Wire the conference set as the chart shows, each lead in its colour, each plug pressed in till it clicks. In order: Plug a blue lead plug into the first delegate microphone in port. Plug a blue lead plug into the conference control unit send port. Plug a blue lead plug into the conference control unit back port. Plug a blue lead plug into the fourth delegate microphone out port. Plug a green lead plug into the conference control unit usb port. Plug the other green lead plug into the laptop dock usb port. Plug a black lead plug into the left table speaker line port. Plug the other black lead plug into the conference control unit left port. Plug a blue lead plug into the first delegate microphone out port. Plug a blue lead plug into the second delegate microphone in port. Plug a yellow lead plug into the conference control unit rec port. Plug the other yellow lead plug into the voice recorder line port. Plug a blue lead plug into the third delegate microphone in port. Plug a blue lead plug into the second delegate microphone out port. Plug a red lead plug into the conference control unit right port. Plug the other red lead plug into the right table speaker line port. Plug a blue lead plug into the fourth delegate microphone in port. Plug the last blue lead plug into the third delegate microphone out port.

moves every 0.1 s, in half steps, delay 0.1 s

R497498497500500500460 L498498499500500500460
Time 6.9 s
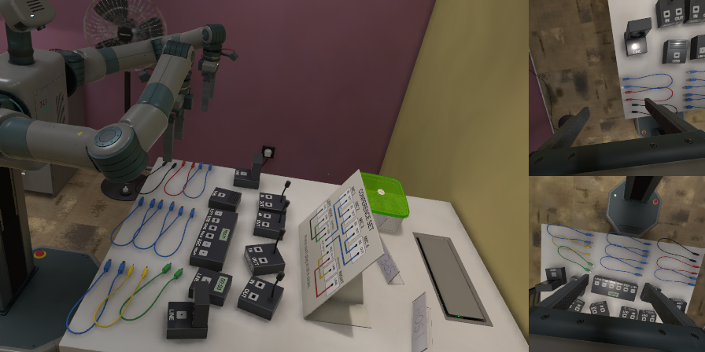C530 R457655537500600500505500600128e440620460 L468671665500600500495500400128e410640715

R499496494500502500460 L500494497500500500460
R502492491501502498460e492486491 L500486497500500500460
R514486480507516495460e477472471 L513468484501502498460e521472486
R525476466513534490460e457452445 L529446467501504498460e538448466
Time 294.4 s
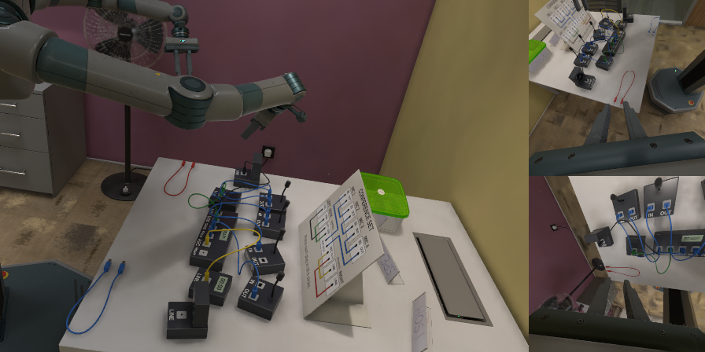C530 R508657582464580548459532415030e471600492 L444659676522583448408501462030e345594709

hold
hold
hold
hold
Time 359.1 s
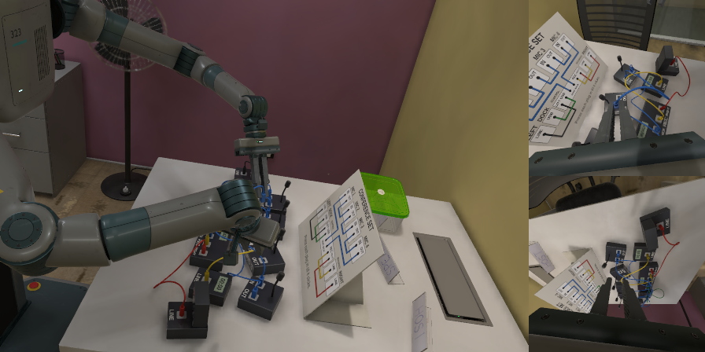C530 R519667453521581554407500536024e424626393 L526683529523582448409500460011e452619626

L533540416501512498500
L523570436501512498500
L512596463501508498500
L505608481500506500500e495546434
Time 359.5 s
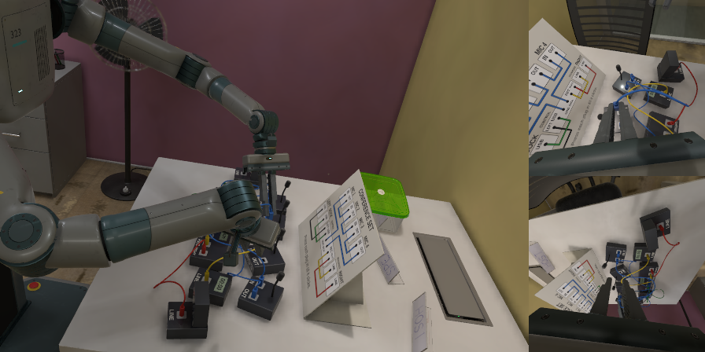C530 R519667452520581554407500536024e424626393 L532689514519583447406500466011e458622609

L498606493
L497596497
L497578500
L497558500
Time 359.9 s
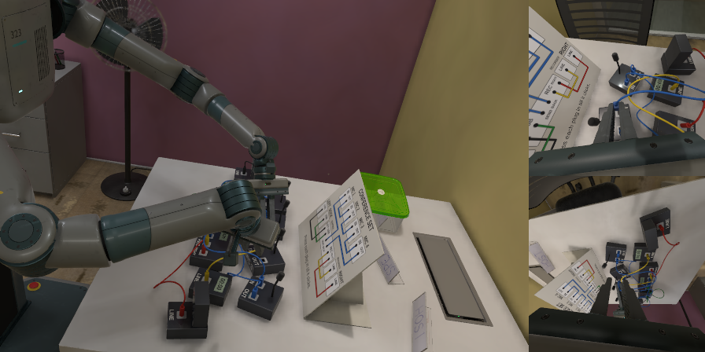C530 R519667453521581554407500536024e424626393 L533708511517583446405499469011e457630599

L496536502
L496518502
hold
hold
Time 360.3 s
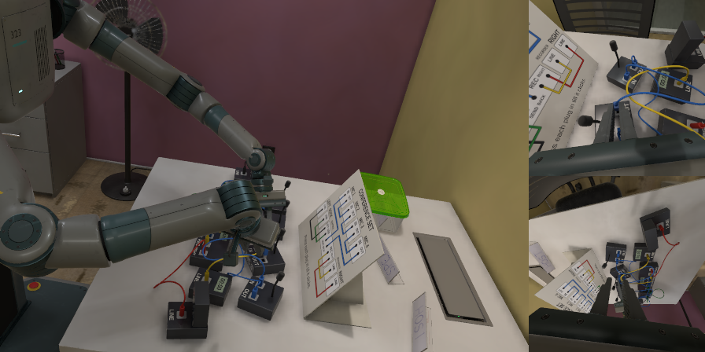C530 R519667452521581554407500536024e424626393 L533716511518583446405500468011e455635595

L499498502
hold
hold
hold
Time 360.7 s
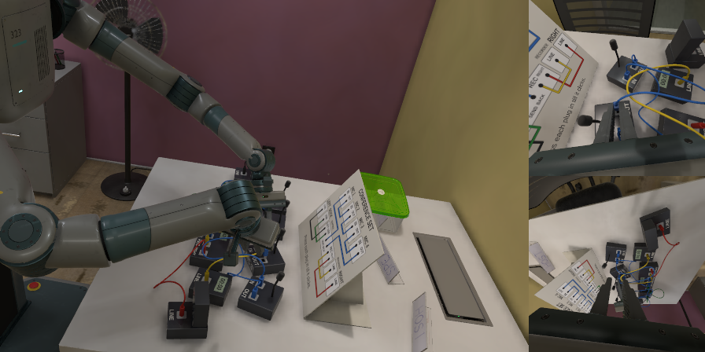C530 R519667453521581554407500536024e424626393 L533717511518583446405500468011e455635595

hold
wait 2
L496496505
hold
L496496505
